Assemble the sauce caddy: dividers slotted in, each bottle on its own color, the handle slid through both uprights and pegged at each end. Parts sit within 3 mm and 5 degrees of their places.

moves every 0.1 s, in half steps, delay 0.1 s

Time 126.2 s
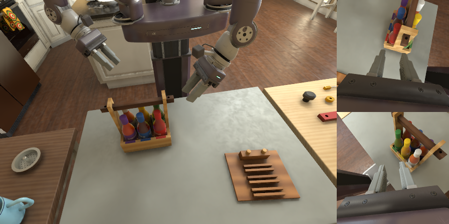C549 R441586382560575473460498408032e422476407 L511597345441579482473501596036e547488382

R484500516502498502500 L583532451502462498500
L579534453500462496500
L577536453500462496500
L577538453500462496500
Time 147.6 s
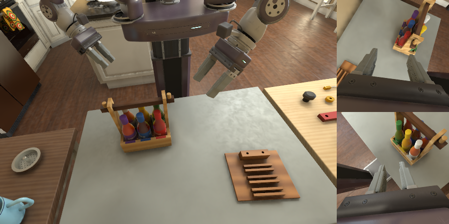C549 R436586385559577475461499408032e421476410 L519580338440576476464501593070e552477387

L502498502
hold
hold
hold
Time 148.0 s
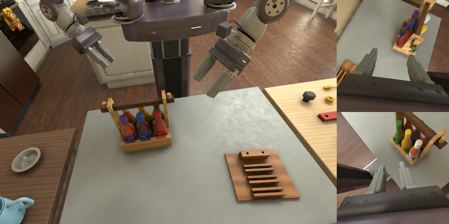C549 R436586385559577475461499408032e421476410 L519580338440576476464501593070e552477387

hold
hold
hold
hold
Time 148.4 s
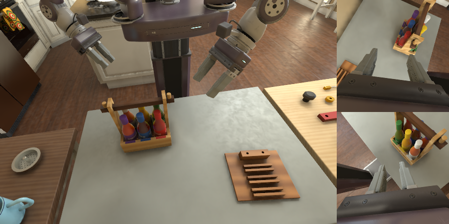C549 R436586385559577475461499408032e421476410 L519580338440576476464501593070e552477387

done
